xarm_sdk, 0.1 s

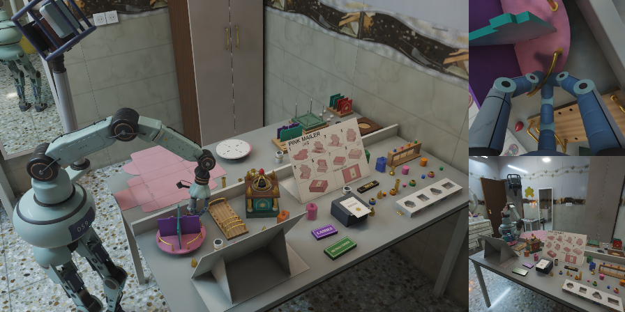R 516 219 76, -11 -32 -94, 21 91 -34, 3, tips 0 -12 147, 6 4 146, -7 4 146. Base. Camera 1266 -909 1271, -36 75 -56, 91 41 -4
arm.set_servo_cartesian([516.3, 218.8, 76.4, -160.0, -1.9, 166.1])
arm.set_gripper_position(16)
arm.move_thumb(0.0, -12.4, 147.4)
arm.move_index(6.4, 4.5, 146.1)
arm.move_middle(-6.6, 4.3, 146.3)
base.move(0.0, 0.0, 0.0)

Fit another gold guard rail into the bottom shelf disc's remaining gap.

arm.set_servo_cartesian([516.2, 218.7, 74.9, -159.5, -2.1, 165.3])
arm.set_gripper_position(0)
arm.move_thumb(0.0, 0.6, 140.6)
arm.move_index(1.1, -4.5, 141.3)
arm.move_middle(-0.6, -4.6, 141.3)
